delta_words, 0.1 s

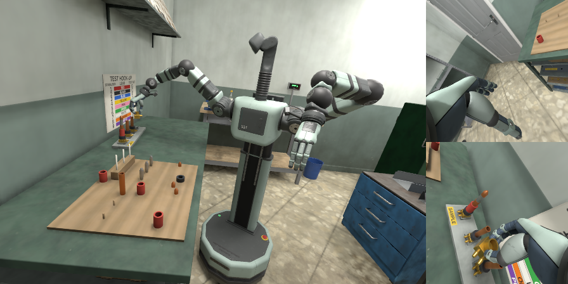R -448 280 1181, 1 100 0, -82 0 -57, 18, tips 12 22 104, 20 53 106, 5 53 105, -9 36 47. L 272 213 516, 0 100 0, 50 0 86, 81, tips 13 10 103, 18 -89 104, 3 -89 105, -11 -90 102. Base. Camera 455, 4 34 94, 99 -11 0

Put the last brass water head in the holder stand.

R left 21 up 7 away 51 cw 7 close 15t501515496i498492498m500493497r500500500 L right 0 tipaway 0 B500500500
